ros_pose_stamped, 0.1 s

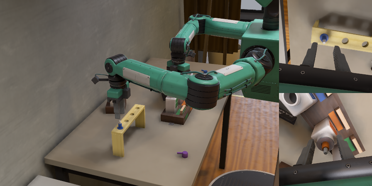R 448 85 132, 1 0 -100, -94 33 -1, 48. L 529 541 183, 0 -1 -100, 6 -100 1, 35. Base. Camera -104 1645 867, 40 -81 -43, -90 -43 -3
right_pose: {position: {x: 0.4485, y: 0.0854, z: 0.1325}, orientation: {x: -0.579, y: 0.815, z: -0.002, w: 0.002}}
right_gripper: {position: 0.0483}
left_pose: {position: {x: 0.5294, y: 0.5410, z: 0.1831}, orientation: {x: 0.999, y: 0.032, z: -0.002, w: 0.004}}
left_gripper: {position: 0.0354}
base: {forward: 0.0000, left: 0.0000, turn_left: 0.000}

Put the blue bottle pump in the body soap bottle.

right_pose: {position: {x: 0.4488, y: 0.0855, z: 0.1320}, orientation: {x: -0.762, y: 0.648, z: -0.001, w: 0.002}}
left_pose: {position: {x: 0.5307, y: 0.5442, z: 0.1827}, orientation: {x: 0.999, y: 0.032, z: -0.001, w: 0.002}}
